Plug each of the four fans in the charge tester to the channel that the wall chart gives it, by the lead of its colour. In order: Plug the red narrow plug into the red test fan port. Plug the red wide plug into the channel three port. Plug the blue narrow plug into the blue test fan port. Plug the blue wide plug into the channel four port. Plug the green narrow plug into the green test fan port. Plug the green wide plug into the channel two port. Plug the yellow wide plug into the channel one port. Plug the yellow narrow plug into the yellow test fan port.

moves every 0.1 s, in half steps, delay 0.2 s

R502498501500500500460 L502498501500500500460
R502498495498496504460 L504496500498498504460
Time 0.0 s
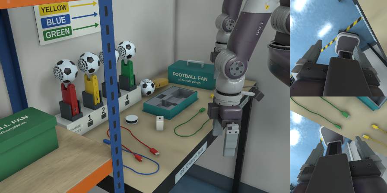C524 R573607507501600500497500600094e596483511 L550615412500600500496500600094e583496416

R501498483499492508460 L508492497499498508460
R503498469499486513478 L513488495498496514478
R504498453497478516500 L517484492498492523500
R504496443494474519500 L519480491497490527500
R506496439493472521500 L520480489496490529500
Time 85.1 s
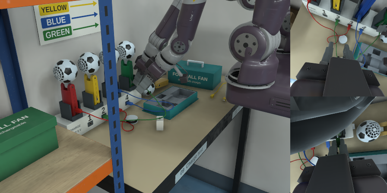C524 R489618537461588528558500582011e554512515 L493601482443578527543500590032e548493448

hold
hold
hold
R495492502
R498492499502500505500
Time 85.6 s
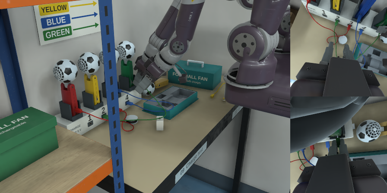C524 R489619537461588528558500581011e554513514 L492601483444578527543500590032e548493448

R501494498
R504494495501500503500
R507496494
R509498495
R505498498
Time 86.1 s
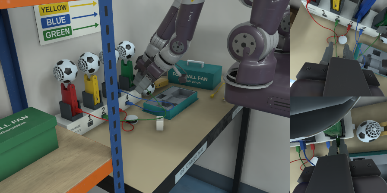C524 R489618536459587529558500581011e555512514 L492601483444578527543500590032e548493448

hold
hold
R501496498
R499494497
R496492498
hold
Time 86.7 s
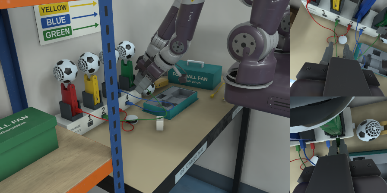C524 R490618536459587529558500581011e555512513 L492601483444578527543500590032e548493448

R500496500
hold
hold
R502498501
hold
hold
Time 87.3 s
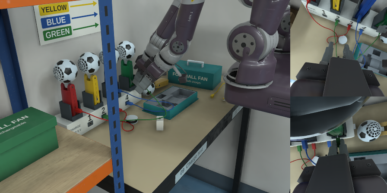C524 R489617535459587529558500581011e555511513 L492601483444578527543500590032e548493448

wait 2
R504500502
hold
R501500503
R498498504
R496496505
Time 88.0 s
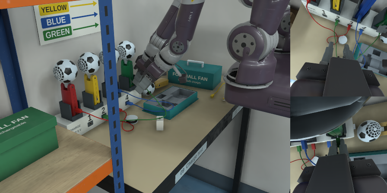C524 R489617536459587529558500581011e555512513 L492601483444578527543500590032e548493448

R492496507
R490496508
R488496512
R485496513
R483496514
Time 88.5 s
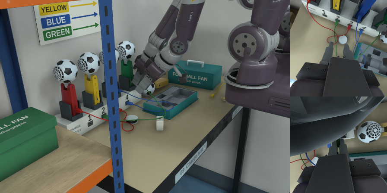C524 R488618536460587528558500582011e554512514 L493601483443578527543500590032e548493448

R482496516
R482496516
R478496519
R498500504500500500500
R498498504501500503500
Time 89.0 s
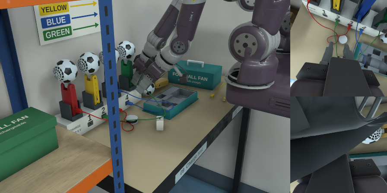C524 R487618537461588527558500582011e553513515 L493601482443578527543500590032e548493448

hold
hold
hold
hold
R502498501500500500500
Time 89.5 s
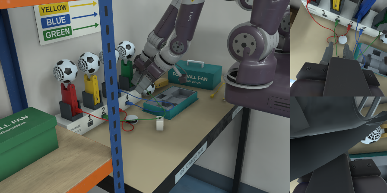C524 R487618537461588527557500582011e554512515 L492601483444578527543500590032e548493448

hold
hold
hold
R502500501500500500521
R499498502501500503500
R497496501503502503500
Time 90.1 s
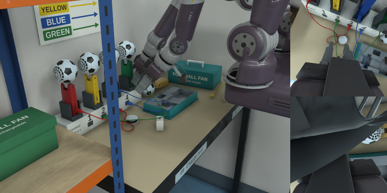C524 R487618537461588527557500582011e554512515 L492601483444578527543500590032e548493448

R497494501503502503500
hold
hold
hold
hold
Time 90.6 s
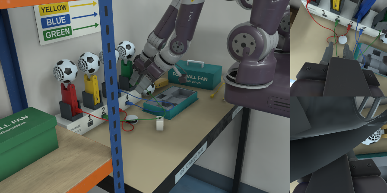C524 R487617537459587529558500581032e554513514 L492601483444578527543500590032e548493448

R504498500
R509486495
R518470490
R534456483506500505500
R548450476511500514500
R562450471515496520500
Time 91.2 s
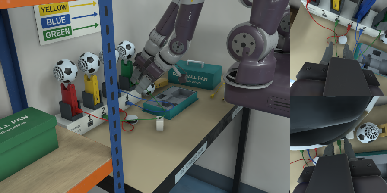C524 R489613536459586529558500581032e555510514 L492601483444578527543500590032e548493448

R570454470519488526500
R572458471521480531500
R559470481514464528500
R544484489509446519500
R538496499507440510500
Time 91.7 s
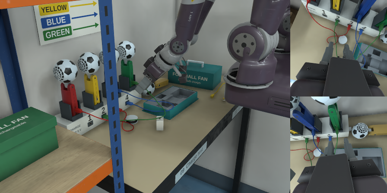C524 R504600529436569535548500588032e574501507 L492601483444578527544500590032e548493447

R535500500504438506500e544506548
R530500501501436503500e523502556
R526502501502434496500e503496561
R519504506504434486500
R514508513506434476500
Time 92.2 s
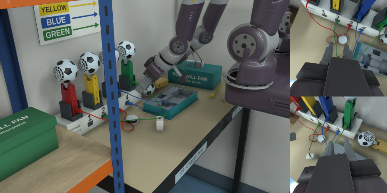C524 R512599527422562496494499600032e588501517 L493601483444578527544500590032e548494447

R510510518510436474500
R508510521513438475500
R508508521517440477500
R510506522520442480500
R508504517518452484500
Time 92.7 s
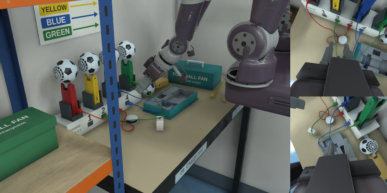C524 R515601531452578460436500576032e578499533 L492601483444578527543500590032e547493448

R506504511514468489500
R504502506507482494500
hold
hold
hold
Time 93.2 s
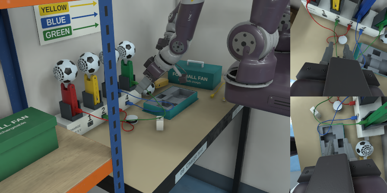C524 R516602534471585457417500556032e573501535 L492601483444578527543500590032e547493448

hold
hold
R499498497
hold
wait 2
B499496500
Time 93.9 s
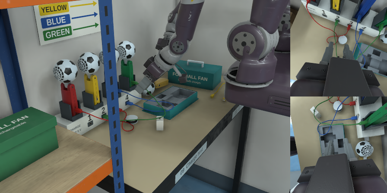C524 R516602534470585457417500556032e573501535 L492601483444578527543500590032e547493448

B497487500
B494475500
B491463500
B488452500
B485444501
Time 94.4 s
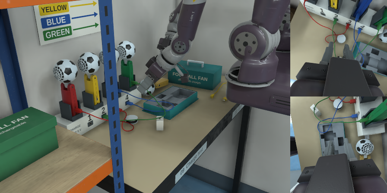C524 R521602538471586457417500556032e581500542 L497601487444578528544500590032e555493454

B484439501
B484437500
B484438500
B485442501
B487448501
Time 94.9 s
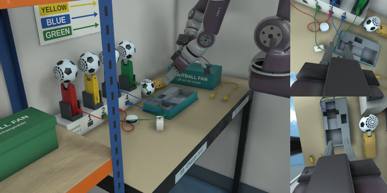C524 R546602558470585457417500556032e606501562 L523601507443578527543500590032e580493474

B489457500
B492468500
R496498494 B495480500
hold
hold
